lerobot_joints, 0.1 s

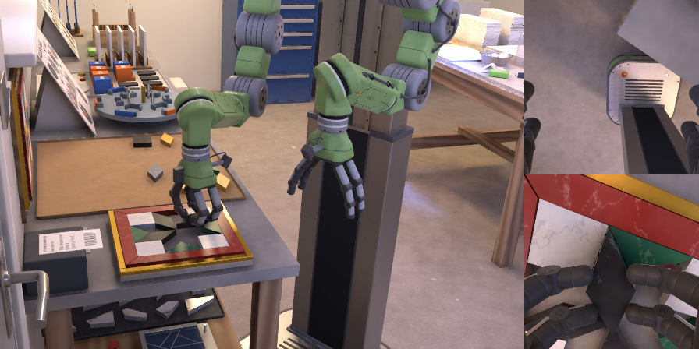R joints -22 5 16 85 130 135 72, 461 -40 41, -1 0 -100, 17 99 0, 24, tips 19 -21 130, 18 19 131, -18 19 131, -18 -20 131. L joints 2 -57 76 91 124 143 -148, 330 206 137, 0 0 -100, 0 -100 0, 126, tips 18 74 147, 18 -74 147, -18 -74 147, -18 74 147. Torso joints 818. Base. Camera 1304 841 682, -71 -59 -40, -65 76 5
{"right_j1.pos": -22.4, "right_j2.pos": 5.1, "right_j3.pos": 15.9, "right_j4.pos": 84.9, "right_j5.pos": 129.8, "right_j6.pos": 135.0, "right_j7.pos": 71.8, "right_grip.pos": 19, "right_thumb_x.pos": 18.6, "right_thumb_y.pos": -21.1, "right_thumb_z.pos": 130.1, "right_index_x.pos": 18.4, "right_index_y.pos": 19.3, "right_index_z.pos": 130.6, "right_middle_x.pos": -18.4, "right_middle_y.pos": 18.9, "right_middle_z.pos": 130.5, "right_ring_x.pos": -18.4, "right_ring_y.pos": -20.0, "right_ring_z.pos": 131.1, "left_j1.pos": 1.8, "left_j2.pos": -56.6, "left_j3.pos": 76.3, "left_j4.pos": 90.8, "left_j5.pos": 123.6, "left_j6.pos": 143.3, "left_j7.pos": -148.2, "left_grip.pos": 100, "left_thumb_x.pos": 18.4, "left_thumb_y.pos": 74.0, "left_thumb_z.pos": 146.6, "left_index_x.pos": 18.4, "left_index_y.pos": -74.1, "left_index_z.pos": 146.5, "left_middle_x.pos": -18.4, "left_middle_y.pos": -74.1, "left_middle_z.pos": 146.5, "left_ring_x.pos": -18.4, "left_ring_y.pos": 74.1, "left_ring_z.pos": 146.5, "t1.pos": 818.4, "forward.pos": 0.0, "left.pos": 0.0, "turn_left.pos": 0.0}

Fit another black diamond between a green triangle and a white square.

{"right_j1.pos": -22.4, "right_j2.pos": 5.4, "right_j3.pos": 14.8, "right_j4.pos": 84.6, "right_j5.pos": 131.3, "right_j6.pos": 132.9, "right_j7.pos": 73.2, "right_grip.pos": 8, "right_thumb_x.pos": 18.5, "right_thumb_y.pos": -14.5, "right_thumb_z.pos": 127.0, "right_index_x.pos": 18.4, "right_index_y.pos": 7.3, "right_index_z.pos": 124.8, "right_middle_x.pos": -18.4, "right_middle_y.pos": 6.9, "right_middle_z.pos": 124.8, "right_ring_x.pos": -18.4, "right_ring_y.pos": -6.1, "right_ring_z.pos": 124.2, "left_j1.pos": 1.8, "left_j2.pos": -56.6, "left_j3.pos": 76.3, "left_j4.pos": 90.8, "left_j5.pos": 123.6, "left_j6.pos": 143.3, "left_j7.pos": -148.2, "left_grip.pos": 100, "left_thumb_x.pos": 18.4, "left_thumb_y.pos": 74.0, "left_thumb_z.pos": 146.6, "left_index_x.pos": 18.4, "left_index_y.pos": -74.1, "left_index_z.pos": 146.5, "left_middle_x.pos": -18.4, "left_middle_y.pos": -74.1, "left_middle_z.pos": 146.5, "left_ring_x.pos": -18.4, "left_ring_y.pos": 74.1, "left_ring_z.pos": 146.5, "t1.pos": 818.5, "forward.pos": 0.1, "left.pos": 0.0, "turn_left.pos": 0.0}
